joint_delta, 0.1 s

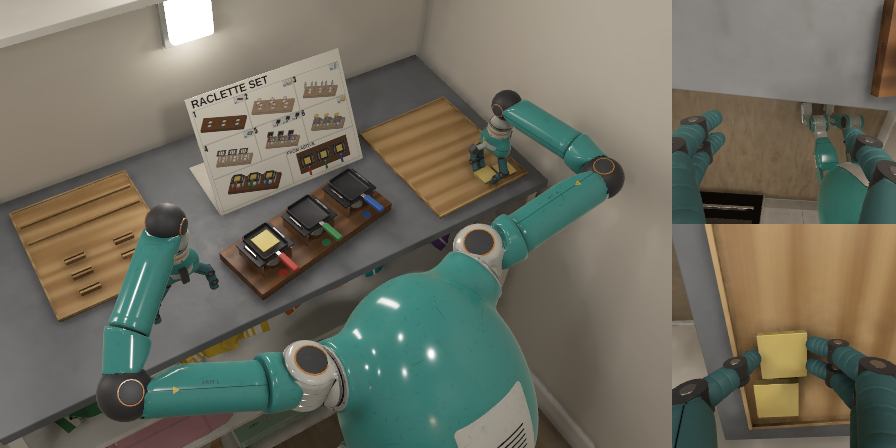R joints 118 130 -93 106 104 -85 7, 344 -568 25, 2 0 -100, 99 -11 2, 42, tips 0 -31 145, 12 29 146, -12 29 146. L joints 123 99 -58 117 -59 110 -41, 391 311 167, -2 -1 -100, -8 -100 1, 115, tips 0 67 145, 12 -66 146, -12 -65 146. Torso joints 347. Base. Camera -436 662 1431, 48 -43 -76, -63 -77 4

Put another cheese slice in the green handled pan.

R501502507500502494500485t500508498i500494499m500493499 L500500500500500500500501t500500500i500500500m500500500 B500500500
